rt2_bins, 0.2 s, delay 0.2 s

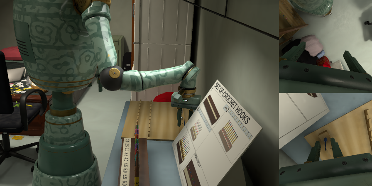R 267 -538 64, 0 0 -100, -55 83 0, 30. L 300 211 20, 0 0 -100, 0 100 0, 110. Base. Camera -597 -1326 566, 59 74 -31, 78 -62 2

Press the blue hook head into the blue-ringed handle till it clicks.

0 128 128 128 128 128 128 185 128 128 128 128 128 128 0 128 128 128
